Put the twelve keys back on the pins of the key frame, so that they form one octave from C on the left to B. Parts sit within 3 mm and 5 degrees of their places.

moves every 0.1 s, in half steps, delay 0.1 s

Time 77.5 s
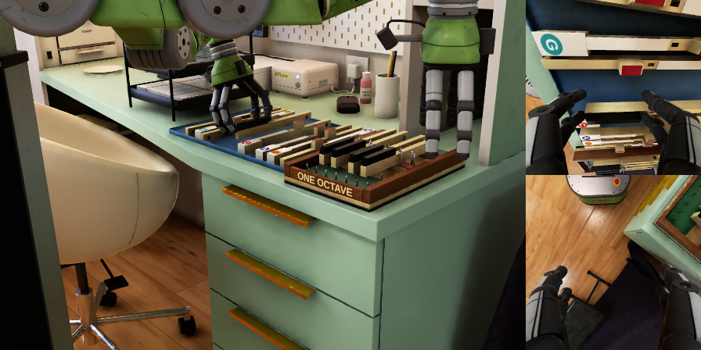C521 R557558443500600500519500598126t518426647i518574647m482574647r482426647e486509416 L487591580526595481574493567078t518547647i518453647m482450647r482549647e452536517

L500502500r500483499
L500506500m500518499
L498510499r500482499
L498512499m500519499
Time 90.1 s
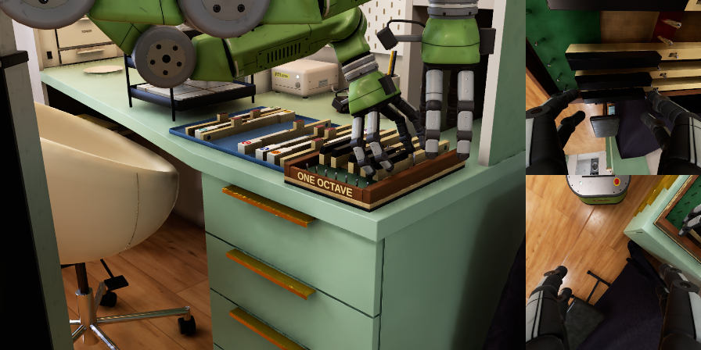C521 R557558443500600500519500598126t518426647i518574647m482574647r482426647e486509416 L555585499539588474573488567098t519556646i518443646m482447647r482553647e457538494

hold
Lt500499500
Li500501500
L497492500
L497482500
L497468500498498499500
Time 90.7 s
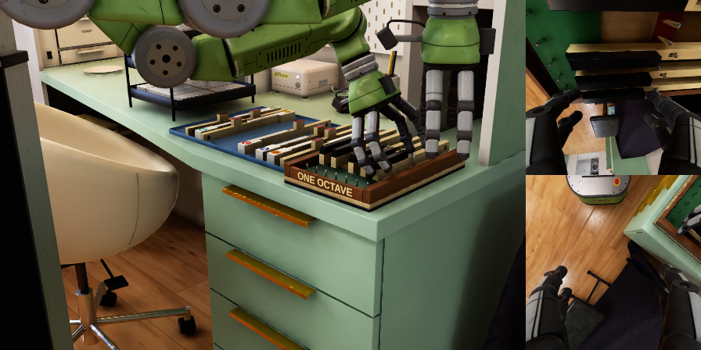C521 R557558443500600500519500598126t518426647i518574647m482574647r482426647e486509416 L555584499539588474573488567095t519556646i518444647m482444647r482556647e457538494

L495458503
L484456529499500502500
L473462558
L465476580499502502500
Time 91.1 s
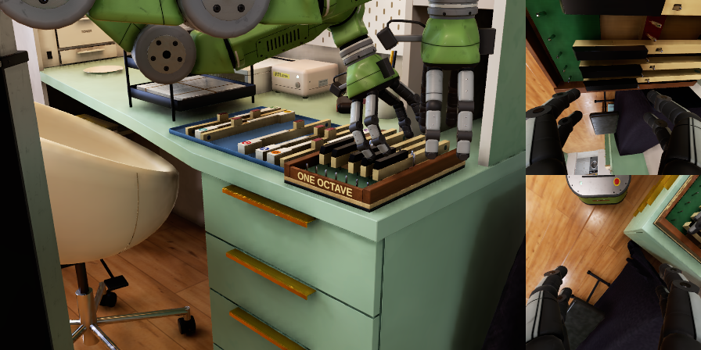C521 R557558443500600500519500598126t518426647i518574647m482574647r482426647e486509416 L554577501539588473573488568095t519555646i518444647m482444647r482556647e457536495

L459490591497502503500
L456498595497500503500
L456498595499500504500
L457498597499500504500
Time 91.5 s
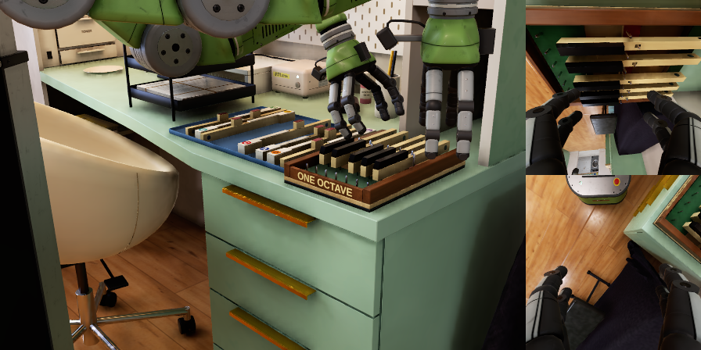C521 R557558443500600500519500598126t518426647i518574647m482574647r482426647e486509416 L546574520537588471573491567095t519555646i518444647m482444647r482556647e458534498

L457498597499500504500
L457498597497500503500
L456498595497500503500
L456498595499500504500
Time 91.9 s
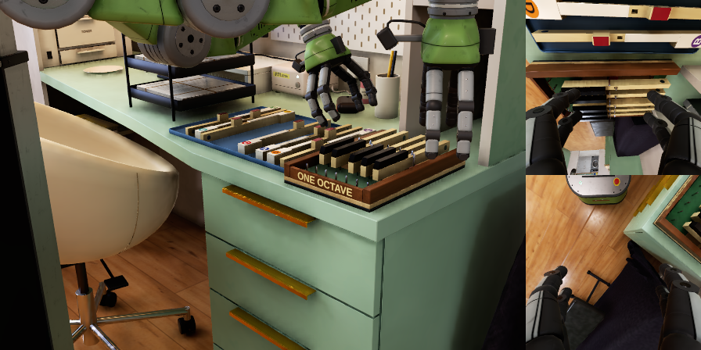C521 R557558443500600500519500598126t518426647i518574647m482574647r482426647e486509416 L537574540535588469574494567095t519555646i518444647m482444647r482556647e461532506

L456498595499500504500
L456498595499500504500
L458498595499502504500
L459500591
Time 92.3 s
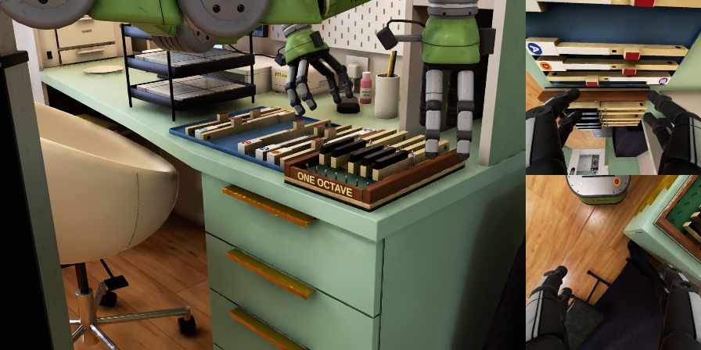C521 R557558443500600500519500598126t518426647i518574647m482574647r482426647e486509416 L528574561533589467574497567095t519555646i518444647m482444647r482556647e464528518

L463504581500500503500
L469512563
L479518545
L487518523502500501500
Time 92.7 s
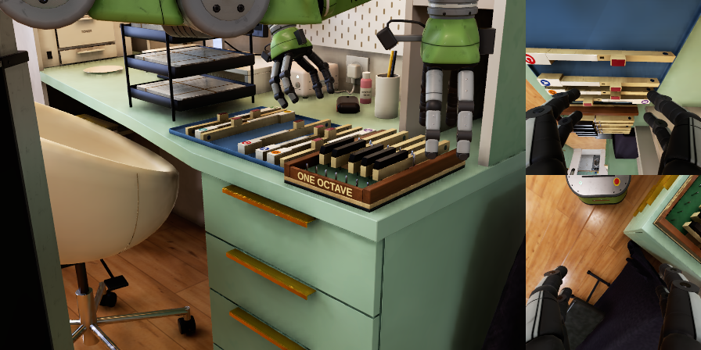C521 R557558443500600500519500598126t518426647i518574647m482574647r482426647e486509416 L521576579531589466575500566095t519555646i518444647m482444647r482556647e466524531

L494514508
L497508500
L498502499
hold
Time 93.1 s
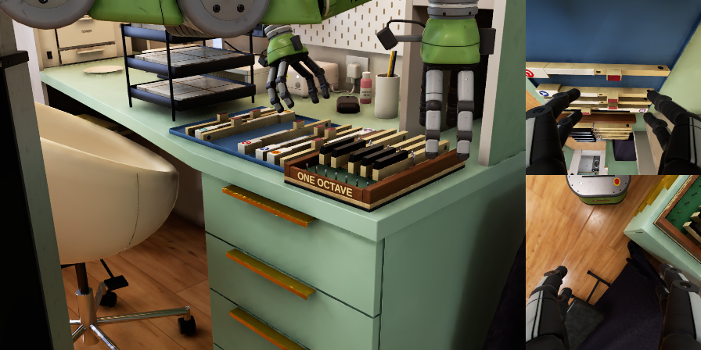C521 R557558443500600500519500598126t518426647i518574647m482574647r482426647e486509416 L519579582530589466575500566095t519555646i518444647m482444647r482556647e466524534

hold
L497512497t500495500i500505500m500505500r500495500
L497526497500498500500t500489500i500511500m500511500r500489500
L498532499t500489500i500512500m500512500r500489500
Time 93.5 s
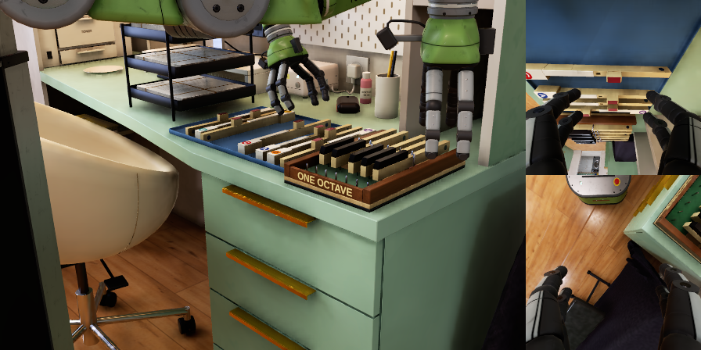C521 R557558443500600500519500598126t518426647i518574647m482574647r482426647e486509416 L519581582530589466575500567090t519553647i518447647m482447647r482553647e466525533

L498530499t500492500i500512500m500512500r500488500
L498526499t500496500i500512500m500512500r500488500
L498520499t500496500i500512500m500512500r500488500
L497514497t500495500i500512500m500512500r500488500
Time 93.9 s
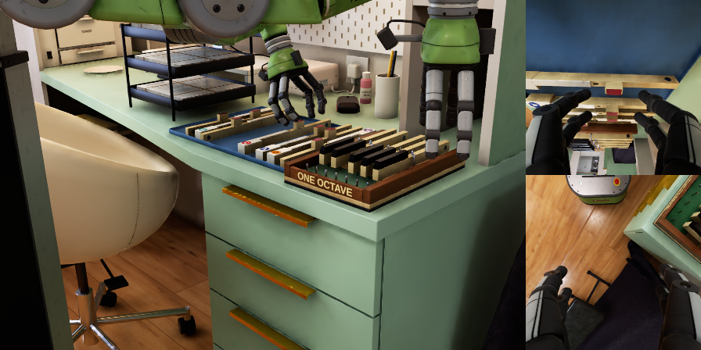C521 R557558443500600500519500598126t518426647i518574647m482574647r482426647e486509416 L519588582530589466574500567065t519543647i518462647m482462647r482538647e466527534

L497510497t500491500i500506500m500506500r500490500
Lt500488500i500505500m500505500r500495500
Lt500492500i500501500m500501500r500499500
Lt500495499i500512498m500512498r500489498
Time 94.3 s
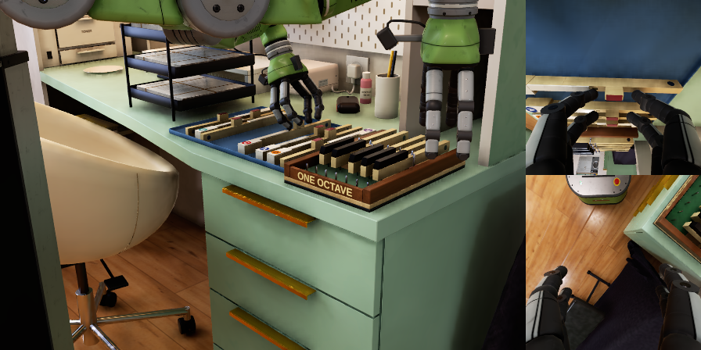C521 R557558443500600500519500598126t518426647i518574647m482574647r482426647e486509416 L519590582530589466574500567045t519531647i518471647m482471647r482528647e466528534

Lt500498500i500503500m500503500r500498500
Lt500496500i500504499m500504499r500495499
Lt500499501i500501501m500501501r500499501
Lt500494500i500504500m500504500r500496500
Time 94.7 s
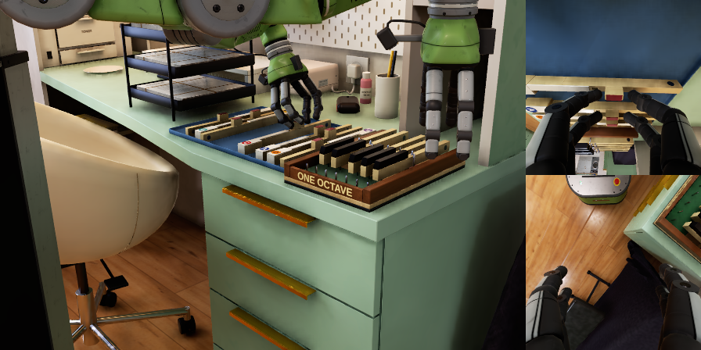C521 R557558443500600500519500598126t518426647i518574647m482574647r482426647e486509416 L519590582530589466574500567035t519527646i518476646m482476646r482523646e466528533

Lt500490500m500504500r500496500
Lt500489500i500505500m500505500r500495500
Lt500495500i500504500m500505500r500495500
Lt500501500i500499500m500505500r500496500
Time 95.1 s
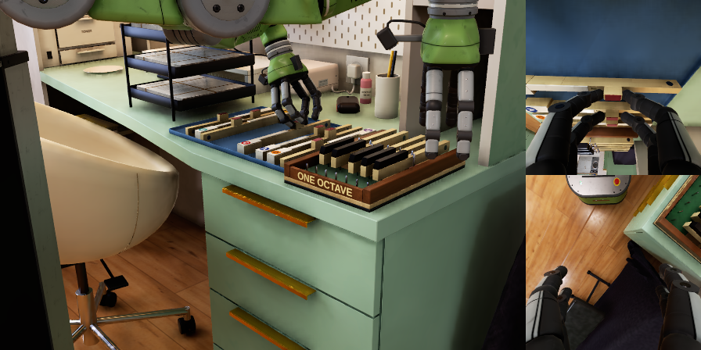C521 R557558443500600500519500598126t518426647i518574647m482574647r482426647e486509416 L519590582530589466574500567023t519518647i518479647m482481646r482519647e466528533

Lt500492497i500511496m500509497r500491497
Lt500481492i500526489m500522489r500478489
Lt500472486i500537480m500532481r500468481
L498496499t500474487i500536481m500524486r500476486
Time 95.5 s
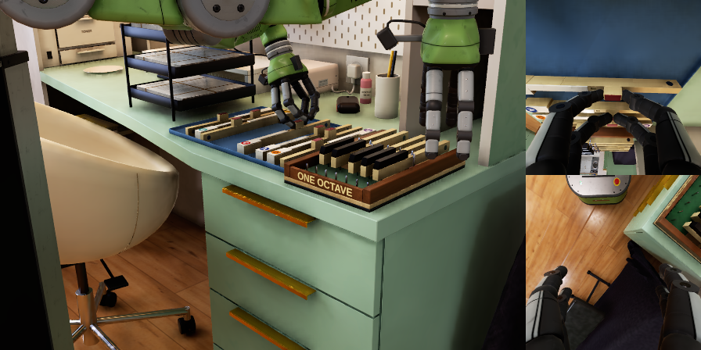C521 R557558443500600500519500598126t518426647i518574647m482574647r482426647e486509416 L519590582530589466574500567020t519517646i518481646m482494642r482506642e466528533

L498490499t500475488i500535482m500519489r500480489
L498480499t500477489i500533484m500518491r500482490
L497464497t500478490i500532485m500517492r500483491
L497448497i500531486m500516492r500484492
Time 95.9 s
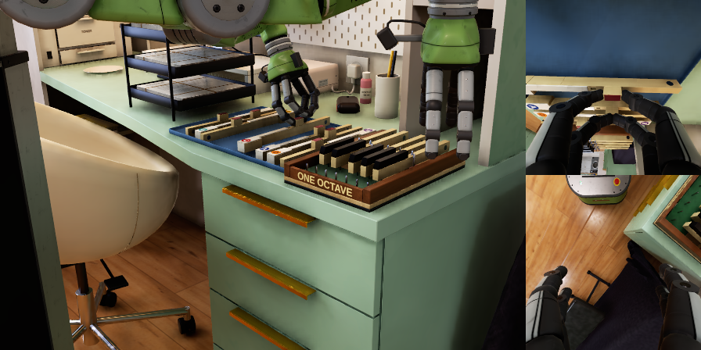C521 R557558443500600500519500598126t518426647i518574647m482574647r482426647e486509416 L519587582530589466574500567020t519516646i518481646m482495642r482505641e466527533

L501428493t500479491i500530486m500515492r500485492
L510414482t500481492i500529488m500513493r500486493
L527424455i500527488m500512494r500487494
L542448426t500482492i500526489m500511494r500489494
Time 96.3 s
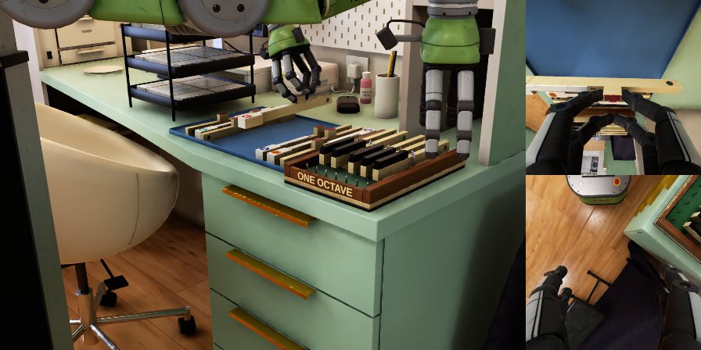C521 R557558443500600500519500598126t518426647i518574647m482574647r482426647e486509416 L521572580531589467574499567020t519516646i518480646m482495642r482505642e466523532

L555474408t500483493i500525490m500509495r500490495
L558490403t500484494i500524491m500508496
L558496403i500523491r500491496
L557498405498498499500t500485494r500492496
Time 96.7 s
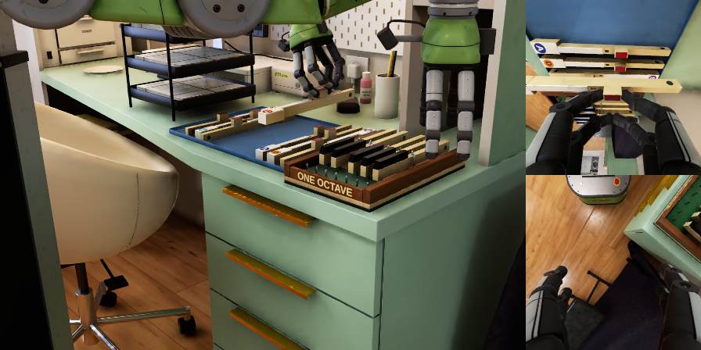C521 R557558443500600500519500598126t518426647i518574647m482574647r482426647e486509416 L532568561530589467574500567020t519517647i518480647m482494642r482505642e467523521

L555500408i500521492m500507497r500493497
L550504414t500486494i500520492m500506497r500494497
L540510432t499487495i500519493m500505498r500495498
L526518452m500504498
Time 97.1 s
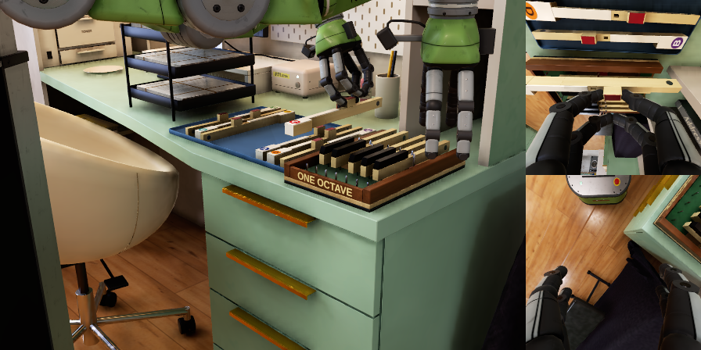C521 R557558443500600500519500598126t518426647i518574647m482574647r482426647e486509416 L544568542531589467573500568020t519517647i518480647m482494642r482506642e468526512

L513522475t500488495i500518493r500496498
L502518491
hold
hold
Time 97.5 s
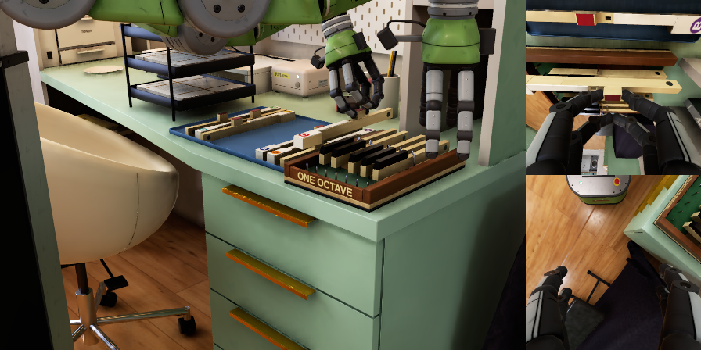C521 R557558443500600500519500598126t518426647i518574647m482574647r482426647e486509416 L547573538531589467573500568021t519517647i518480647m482494642r482506642e469528510

L497498500
hold
Lt500487495i500519493m500505498r500495498
L498502499498500499500
L499506502497500497500
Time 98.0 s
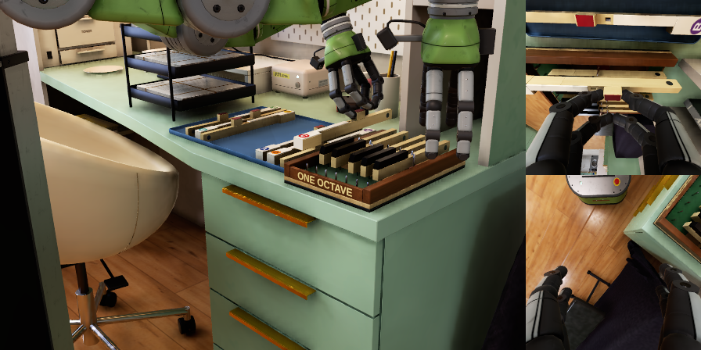C521 R557558443500600500519500598126t518426647i518574647m482574647r482426647e486509416 L547573538531589467573500568020t519517647i518480647m482494642r482506642e468528510

L499510502
L497514500
L498518499
L498518499
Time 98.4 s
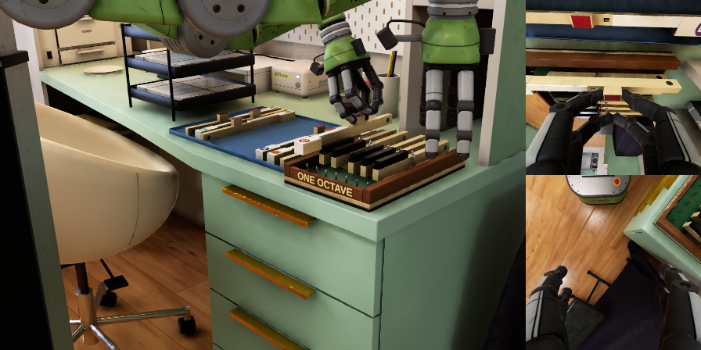C521 R557558443500600500519500598126t518426647i518574647m482574647r482426647e486509416 L547576538532588465573500568020t519517647i518480647m482494642r482506643e468529510

L497520497
L497518500
L497518500
L498514499
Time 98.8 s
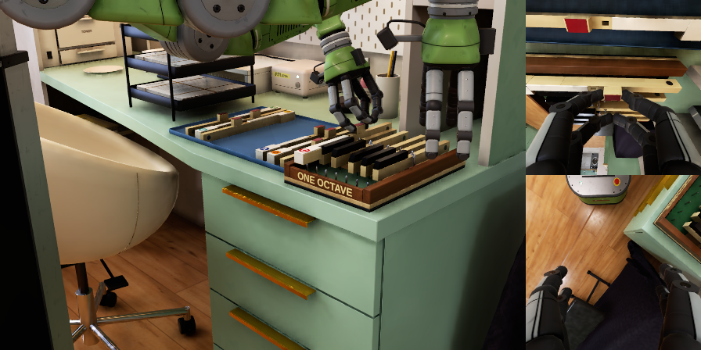C521 R557558443500600500519500598126t518426647i518574647m482574647r482426647e486509416 L547581538532588465574500568020t519517647i518480647m482494642r482506643e468531510

L497510497
L497506497
hold
hold
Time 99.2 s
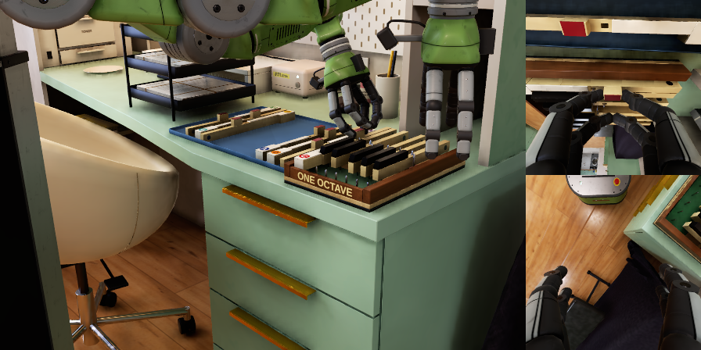C521 R557558443500600500519500598126t518426647i518574647m482574647r482426647e486509416 L547583538532588465573500568020t519517647i518480647m482494642r482506643e468532510

hold
Lt500494498i500509497m500502499r500498499
Lt500501500i500501500m500501500r500499500
Li500499500m500499500r500501500
Lt500501500i500499500m500498500r500502500
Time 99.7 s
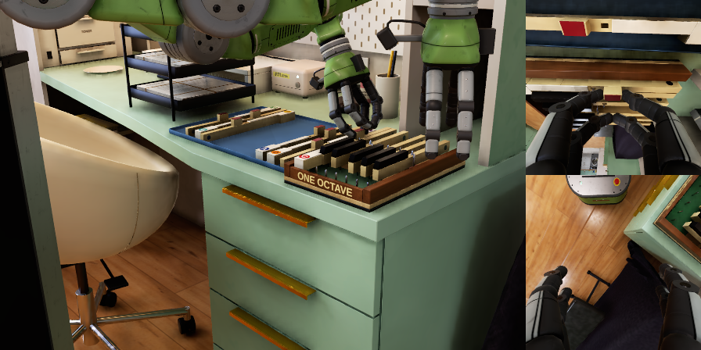C521 R557558443500600500519500598126t518426647i518574647m482574647r482426647e486509416 L547583538532588465573500568023t519518647i518479647m482493643r482507643e468532510

Lt500501500i500498500m500498500r500502500
Lt500502500i500497500m500497500r500503500
Lt500505500i500495500m500491502r500510502
Lt500503500i500497500m500489503r500512503
Li500497500m500490503r500510503
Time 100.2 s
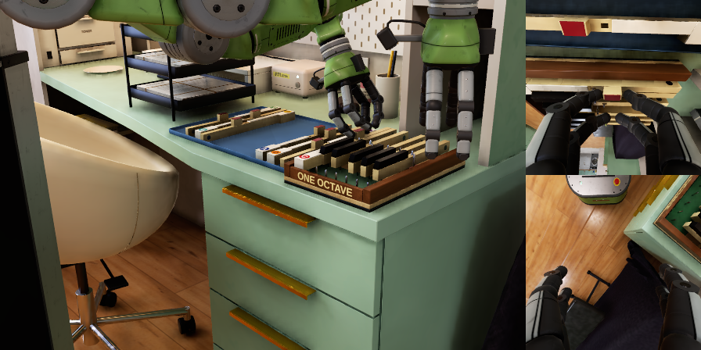C521 R557558443500600500519500598126t518426647i518574647m482574647r482426647e486509416 L547583538532588465573500568030t519522647i518476647m482487644r482513644e468532510

Li500497500m500493502r500507502
L497496497
L498488499i500497500
L497474500t500500499i500497500
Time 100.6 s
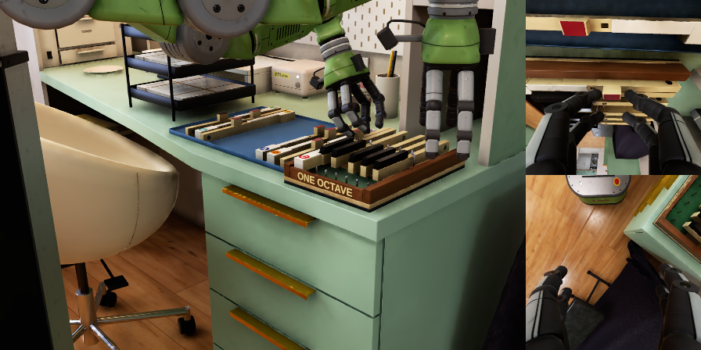C521 R557558443500600500519500598126t518426647i518574647m482574647r482426647e486509416 L547583538532588465573500568032t519523647i518475646m482478646r482522646e468532510

L495460503i500500501m500499500
L485458524i500503500r500501500
L472466557i500504500
L463482581502502501500
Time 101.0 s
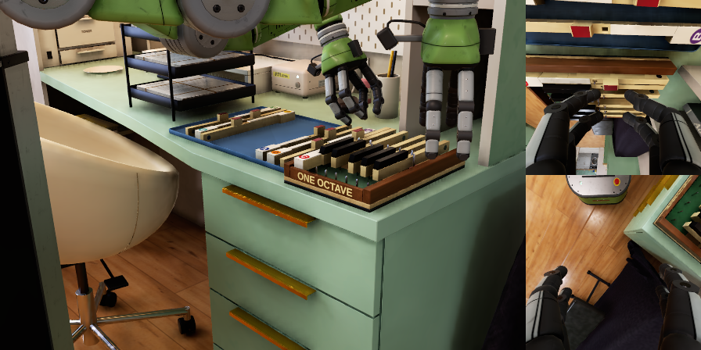C521 R557558443500600500519500598126t518426647i518574647m482574647r482426647e486509416 L545575542532588466573500568032t519523646i518475647m482477646r482523646e468529511

L458496590
L461506579502502501500
L469514560
L480518538
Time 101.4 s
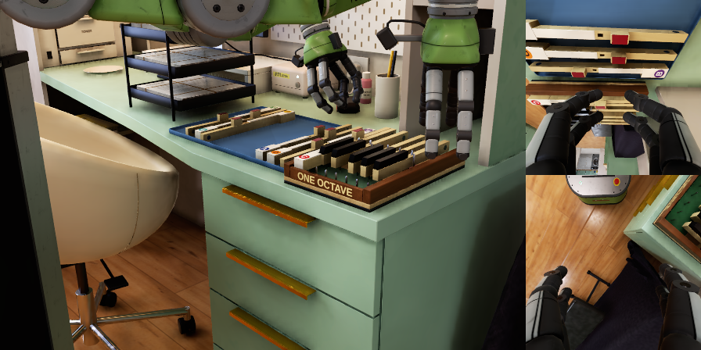C521 R557558443500600500519500598126t518426647i518574647m482574647r482426647e486509416 L537576560531589465574500567030t519523646i518477647m482477646r482523646e469526520

L488518518
L495512506
hold
L498500499502500501500
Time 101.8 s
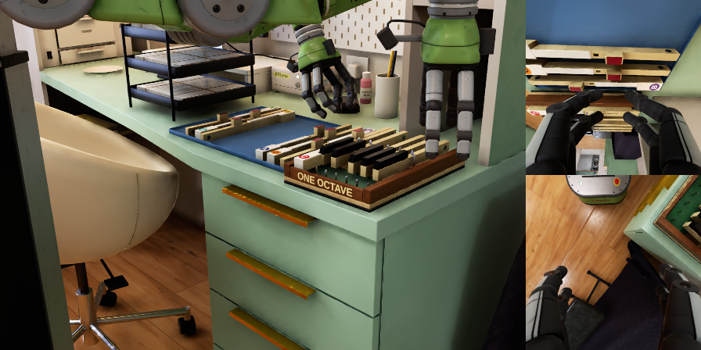C521 R557558443500600500519500598126t518426647i518574647m482574647r482426647e486509416 L535579564531589466574500567030t519523646i518477647m482477646r482523646e470527523

hold
hold
L497512497t500503500i500497500m500496500r500503500
L494526498
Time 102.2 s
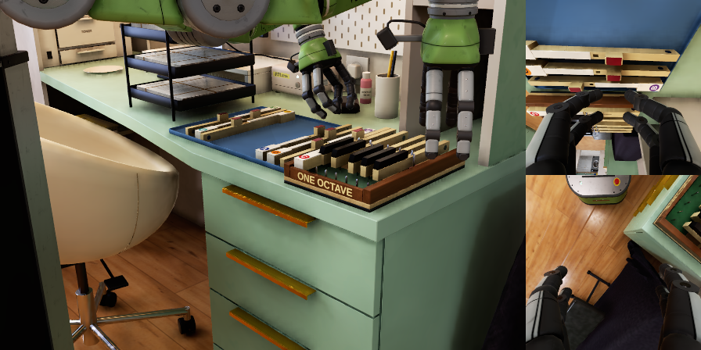C521 R557558443500600500519500598126t518426647i518574647m482574647r482426647e486509416 L535579564530589466574500567030t519523646i518477647m482477646r482523646e470527523

L496532499
L498530499
L498526499
L498520499
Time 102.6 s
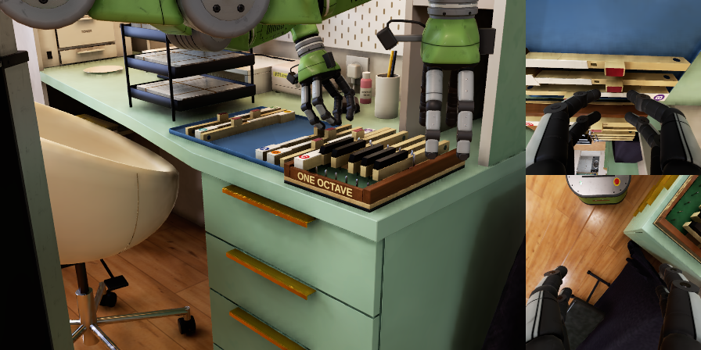C521 R557558443500600500519500598126t518426647i518574647m482574647r482426647e486509416 L535587563530589466574500567036t519526646i518474647m482474646r482526646e470529523

L497514497
L497508497e500510500
L498504499e502508501
L498500499e502504501
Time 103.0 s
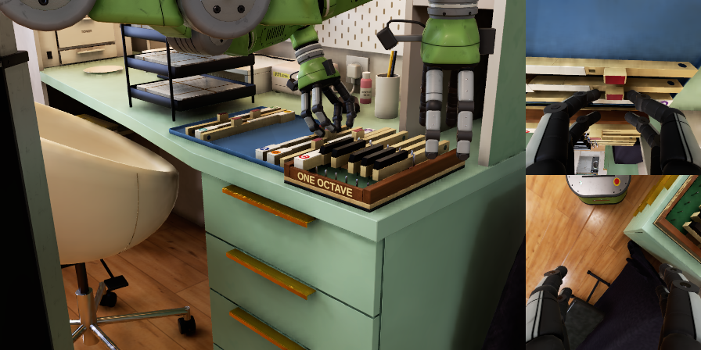C521 R557558443500600500519500598126t518426647i518574647m482574647r482426647e486509416 L535590563530589466574500567036t519526646i518474647m482473646r482526647e470531523

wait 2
Lt500498500i500503500m500502500r500497500
Lt500492500i500509500m500508500r500492500
Lt500494500i500505500m500506500r500495500
Lt500493498i500511497m500511497r500489497
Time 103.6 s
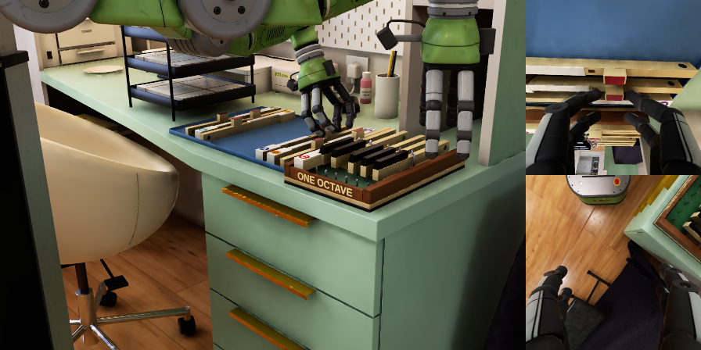C521 R557558443500600500519500598126t518426647i518574647m482574647r482426647e486509416 L535590563530589466574500567030t519523646i518477647m482476646r482523647e470531523

Lt500484493i500525489m500524490r500476490
Lt500475488i500537480m500535481r500465481
Lt500474487i500537479r500471483
L498490499t500473487i500537479m500522487r500477487
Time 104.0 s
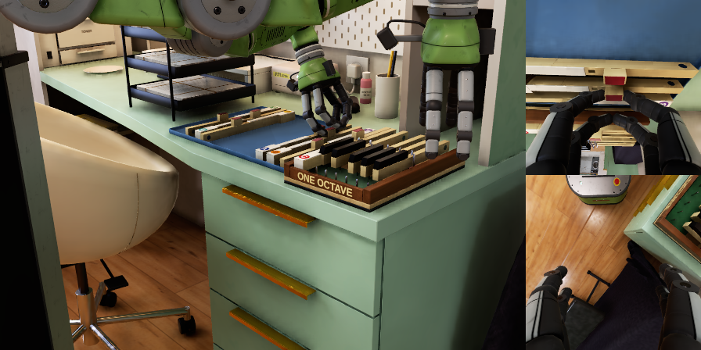C521 R557558443500600500519500598126t518426647i518574647m482574647r482426647e486509416 L535590563530589466574500567020t519518645i518483646m482494640r482505641e470531523

L498482499m500522488r500478487
L498468499
L497454497
L498434496
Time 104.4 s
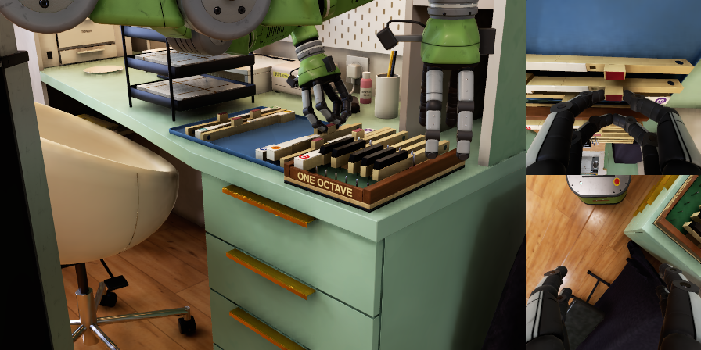C521 R557558443500600500519500598126t518426647i518574647m482574647r482426647e486509416 L535587563530589466574500567019t519518645i518483645m482495641r482504641e470530523

L504420488
L518424463
L532440436
L541464418500500500500
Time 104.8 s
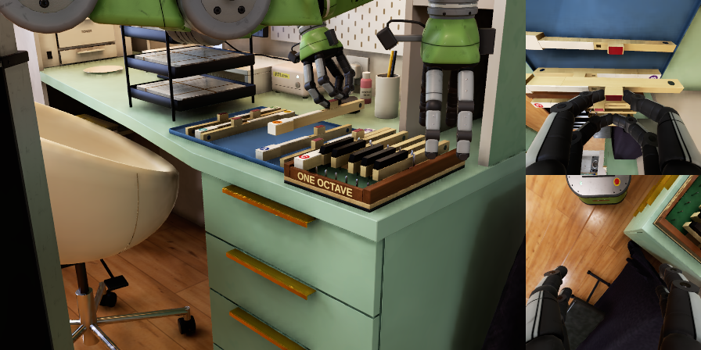C521 R557558443500600500519500598126t518426647i518574647m482574647r482426647e486509416 L537572560530589467574500567019t519518645i518483645m482495641r482505641e470526521

L545484410
L543498409498498499500
L540504419
L529512439
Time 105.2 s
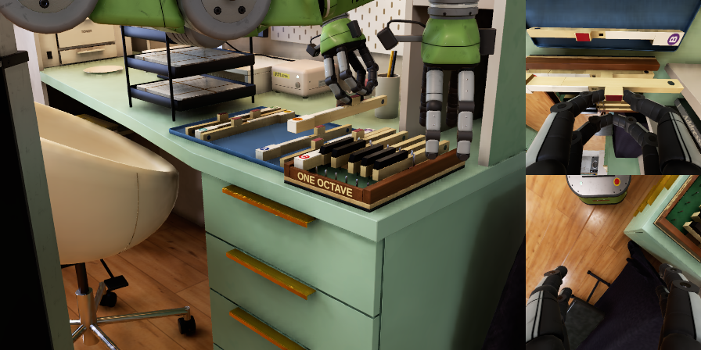C521 R557558443500600500519500598126t518426647i518574647m482574647r482426647e486509416 L546568542531589467574499568019t519518645i518483645m482495641r482505641e470526512

L520518457
L509520476
L501516493
L498508499
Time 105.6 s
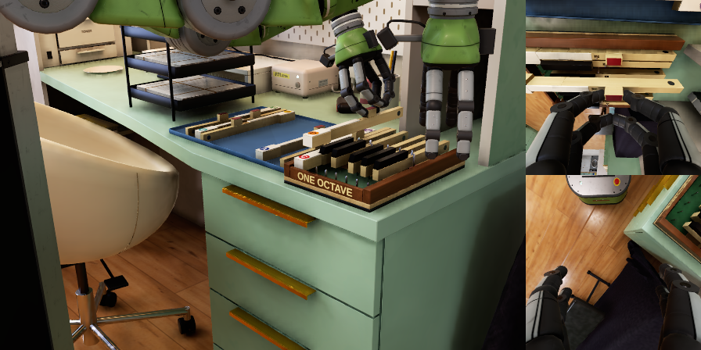C521 R557558443500600500519500598126t518426647i518574647m482574647r482426647e486509416 L551572533531589467573500568019t519518645i518483645m482495641r482505641e470528509

hold
hold
L496498499
hold
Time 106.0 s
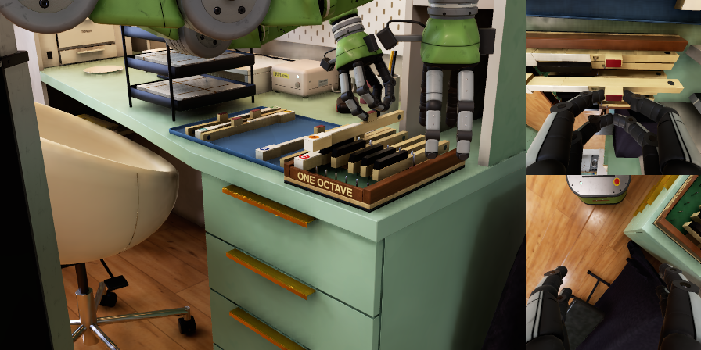C521 R557558443500600500519500598126t518426647i518574647m482574647r482426647e486509416 L552573533531589467574500568019t519518645i518483645m482495641r482505641e470529509

L497502497498500499500
L497508497
L497512497
L497514500
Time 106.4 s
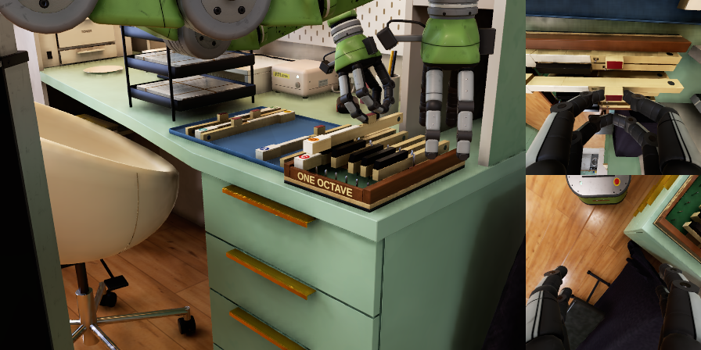C521 R557558443500600500519500598126t518426647i518574647m482574647r482426647e486509416 L551574532531589466574500568019t519518645i518483645m482495641r482505641e470530508

L498518499
L498518499
L497520497
L498518499
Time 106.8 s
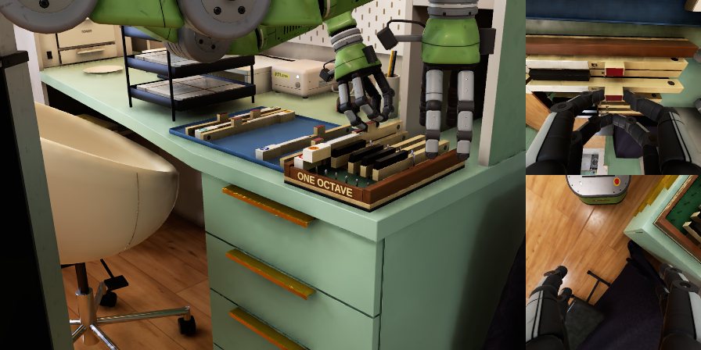C521 R557558443500600500519500598126t518426647i518574647m482574647r482426647e486509416 L551579532531589466574500568019t519518645i518483645m482495641r482505641e469531508

L497516500
L498514499
L497510497
L497508497
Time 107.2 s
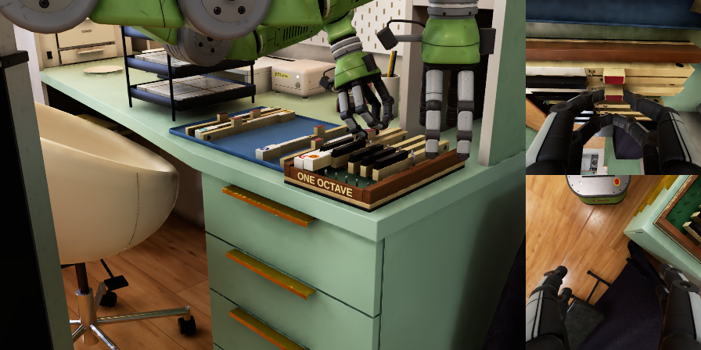C521 R557558443500600500519500598126t518426647i518574647m482574647r482426647e486509416 L551583533531589466574500568019t519518645i518483645m482495641r482505641e469532508

hold
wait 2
Lt500486495i500520492m500512494r500488494
Lt500499500i500501500m500501500r500499500
Lt500501500i500499500m500499500r500501500
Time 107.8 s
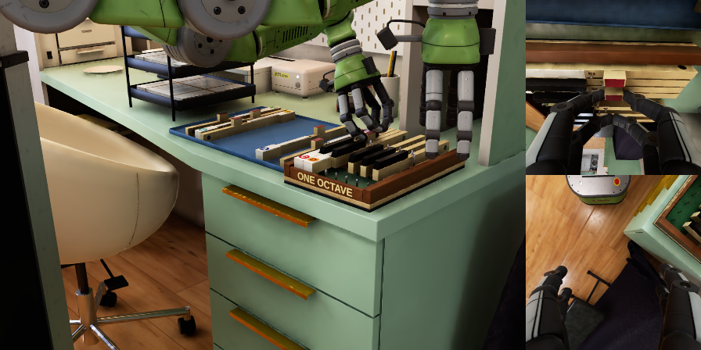C521 R557558443500600500519500598126t518426647i518574647m482574647r482426647e486509416 L551583533532589466574500568021t519519646i518482646m482494642r482505642e469533508

Lt500501500i500499500m500499500r500501500
Lt500502499i500499499m500499499r500501499
Li500499500m500498500r500501500
Lt500501500
Li500498500m500499500r500501500
L498494499
L498488499t500498500
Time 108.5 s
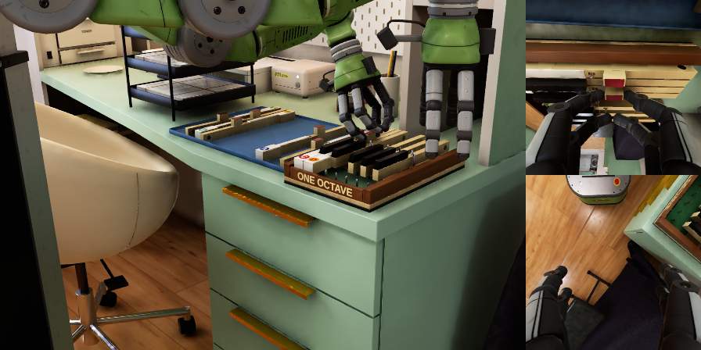C521 R557558443500600500519500598126t518426647i518574647m482574647r482426647e486509416 L551583533531589466574500568026t519522646i518480646m482491642r482508642e469533508

L496476499t500499500m500496501r500505501
L496464499t500500501m500491503r500510503
L483460512m500491503r500510503
L461464532t500501501i500499501m500492503r500508503
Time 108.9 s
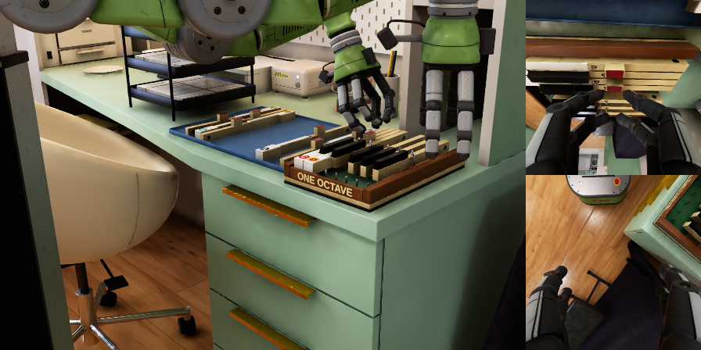C521 R557558443500600500519500598126t518426647i518574647m482574647r482426647e486509416 L551578533532589466574500568027t519521646i518478646m482486643r482514643e469531508

L437476552t500501500m500494502r500506502
L425488563
L420496566m500497501r500503501
L420498566t500501500
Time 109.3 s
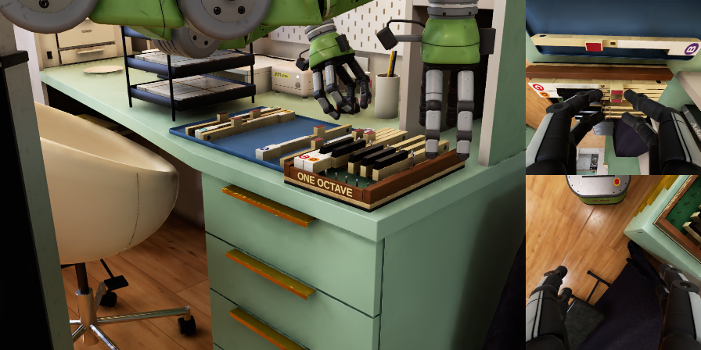C521 R557558443500600500519500598126t518426647i518574647m482574647r482426647e486509416 L538574544532589466573500568029t519522646i518477647m482479646r482521646e465530510

L420498566
L420498566502502501500
L419498568
L419498568
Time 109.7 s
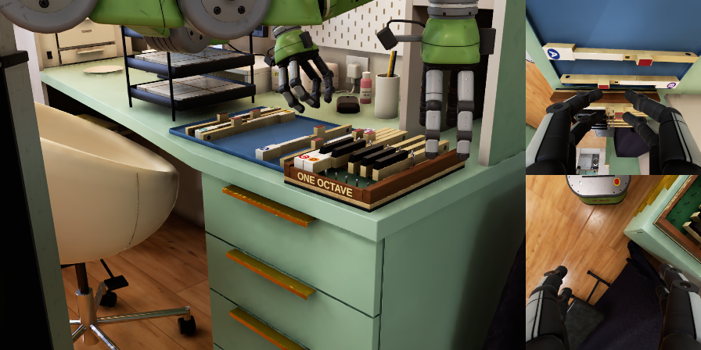C521 R557558443500600500519500598126t518426647i518574647m482574647r482426647e486509416 L521574559532589466574499567030t519523647i518477647m482478646r482522646e461528514

L420498566
L420498566
L419498568502502501500
L420498566
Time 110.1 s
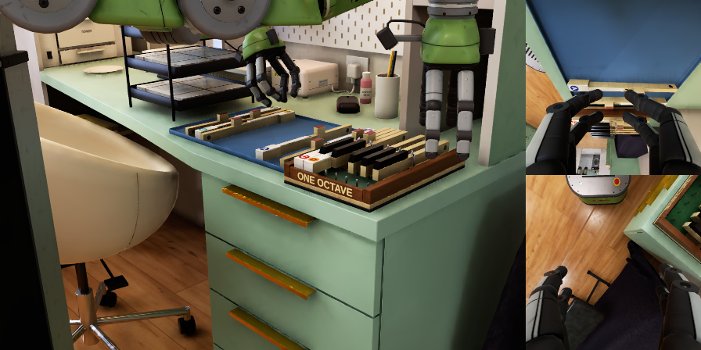C521 R557558443500600500519500598126t518426647i518574647m482574647r482426647e486509416 L504574573532589466574499567030t519523647i518477647m482478646r482522646e458526521

L422500563
L425504560
L437508552
L454514537503500503500
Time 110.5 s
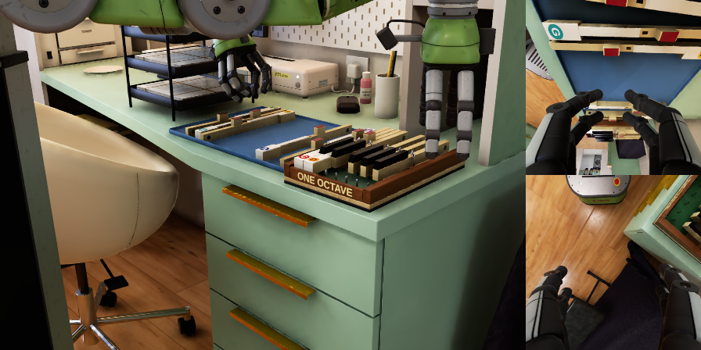C521 R557558443500600500519500598126t518426647i518574647m482574647r482426647e486509416 L488575587531589466575500567030t519523647i518477647m482478646r482522646e454523531

L472518521
L484518510
L493512502
hold
